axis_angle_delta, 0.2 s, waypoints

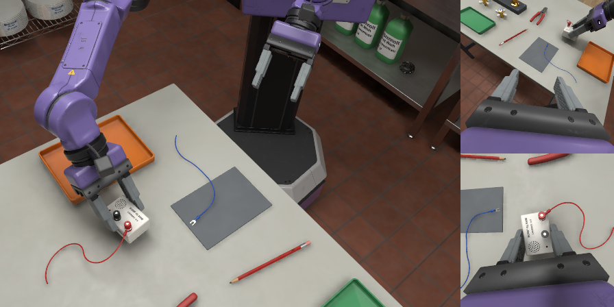R 710 -380 52, 36 39 -85, 73 -68 0, 49. L 478 -103 159, 72 -33 -62, -42 -91 0, 70. Camera 1131 -243 758, -63 6 -78, 1 100 7

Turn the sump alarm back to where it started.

right position: 0.1 -0.2 -1.1; rotation: -0.17 -0.27 0.95 1.2; gripper: 3.5
left position: 0.0 0.1 0.0; rotation: -0.73 0.68 0.04 0.1
